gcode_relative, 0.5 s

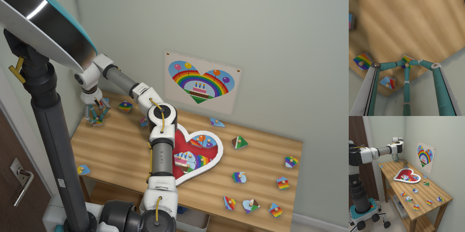R 600 181 27, 1 0 -100, -26 96 0, 14, tips 0 -13 200, 12 7 200, -12 7 200. Base. Camera -310 -299 1472, 56 9 -82, 19 -98 2

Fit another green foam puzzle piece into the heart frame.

G91 G1 X0.2 Y0.3 Z0.4 A0.0 B0.0 C0.0 S0.0
M100 (thumb) 0.0 10.4 -4.2
M100 (index) -12.5 -7.3 -5.7
M100 (middle) 12.6 -7.2 -5.8
